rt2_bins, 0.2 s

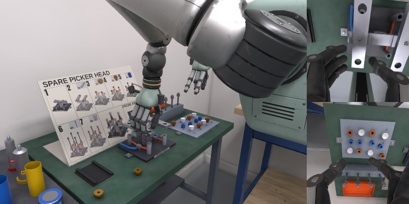R 464 -294 176, 1 0 -100, -14 99 0, 42, tips 0 -32 145, 23 102 130, 0 29 146, -23 102 130. L 452 68 112, 6 4 -100, 1 -100 -4, 42, tips 0 31 145, 23 -30 146, 0 -29 147, -23 -29 147. Base. Camera -47 613 463, 62 -71 -33, -75 -66 2

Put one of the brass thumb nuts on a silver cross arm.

0 128 128 128 128 128 128 169 128 128 128 128 128 128 128 128 128 128 128 128 128 128 143 128 128 128 171 128 128 128 128 128 128 128 129 128 128 128 128 128 128 128
